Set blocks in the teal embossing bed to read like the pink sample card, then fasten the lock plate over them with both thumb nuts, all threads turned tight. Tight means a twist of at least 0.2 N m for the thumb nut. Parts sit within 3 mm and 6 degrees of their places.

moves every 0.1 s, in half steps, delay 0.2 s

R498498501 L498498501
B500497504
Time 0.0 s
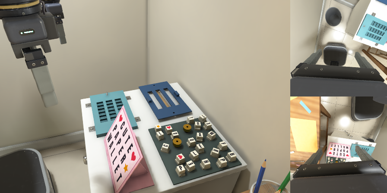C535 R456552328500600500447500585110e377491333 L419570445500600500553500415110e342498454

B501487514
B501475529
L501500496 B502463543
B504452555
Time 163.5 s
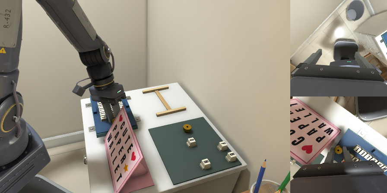C535 R477618377520596482427527563028e446493355 L369570446500600500589500455110e309489401

R500502498525616476500e464500538
R500502498525616476500
R500502498525618476500
R500502498525616476500
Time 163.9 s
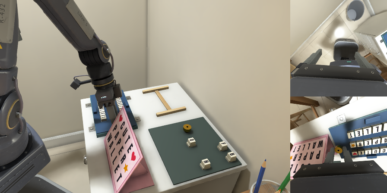C535 R477618377520596481505518598027e440492361 L369570446500600500589500455110e309489401

R500500498525618476500
R500500498525614476500
R500500498525616474500
R500500498525618474500
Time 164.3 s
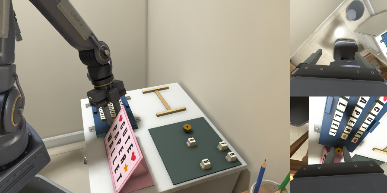C535 R477618377520596481579496561027e432494369 L369570446500600500589500455110e309489401

R498500498525616476500
R498502498523612476500
R498502498518586481500e456528549
R498502498513564486500e456532549
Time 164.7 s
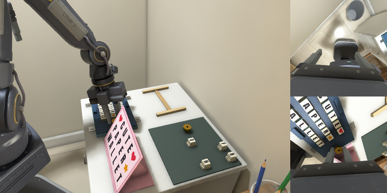C535 R477618377519596481595477478027e423497378 L369570446500600500589500455110e309489401

R499502496511560488500e453542554
R498502498511560488500e450548558
R498502498508538491500
R498502498503514496500
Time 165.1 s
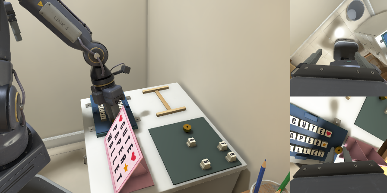C535 R477618377520596481565473429026e414503387 L369570446500600500589500455110e309489401

hold
hold
R500498498500500500500
hold
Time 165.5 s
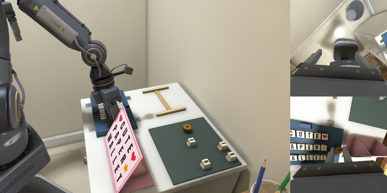C535 R477617377520596481550474417026e410507392 L369570446500600500589500455110e309489401

hold
hold
R500498498500500500500
hold
hold
hold
R500498498500500500510
R500500498500500500507
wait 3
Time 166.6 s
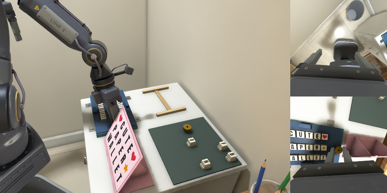C535 R477617377520596482550474417026e410506392 L369570446500600500589500455110e309489401

R498500498495480503500
R498500498488454508500
R498500498483426513500
R498500500480402519500
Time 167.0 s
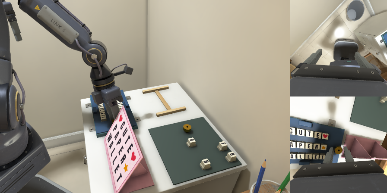C535 R477618377520596481558473423033e411506391 L369570446500600500589500455110e309489401

R498500500477388522500
R500498498477384524500
R500498498477386524500
R500498500475386524500e543476455
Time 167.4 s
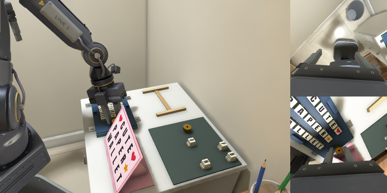C535 R477618377521596481596477487033e416501385 L369570446500600500589500455110e309489401

R498500500475384522500
R500500498477384522500
R500498498475384524500
R500498498475384524500
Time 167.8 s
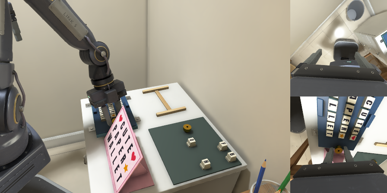C535 R477618377521596481575497566033e425495375 L369570446500600500589500455110e309489401

R498498500475384522500
R498500498475384522500
R498500500475384524500
R500498498477388524500
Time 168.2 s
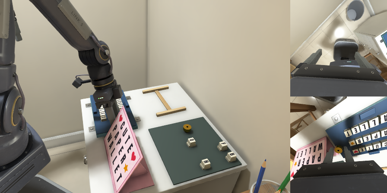C535 R477618377521596481498519598033e433493367 L369570446500600500589500455110e309489401

R500498498475386524500
R498500498475386522500
R498500500477386522500
R498498500477384524500
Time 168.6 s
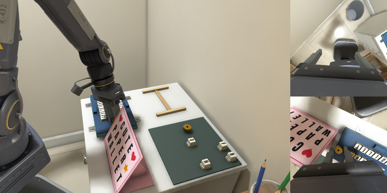C535 R477618377520596481423527558033e442492359 L369570446500600500589500455110e309489401

R500498498475384522500
R500498498475384522500
R498500500475386522500
R500500500475384524500
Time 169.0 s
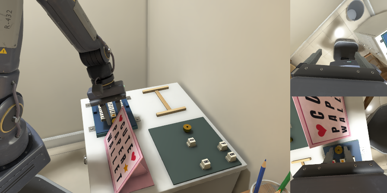C535 R477618377520596481404515475033e447493354 L369570446500600500589500455110e309489401

R500498498475384524500
R498498498477386522500
R498498500475382522500
R498500500475386522500
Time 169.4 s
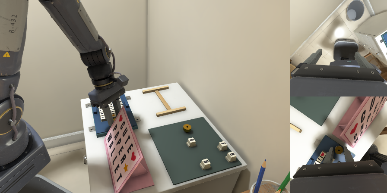C535 R477618377520596481455492411033e451494351 L369570446500600500589500455110e309489401

R500500500475384524500
R500498498475384524500
R500498498480394521500
R498498500482412517488
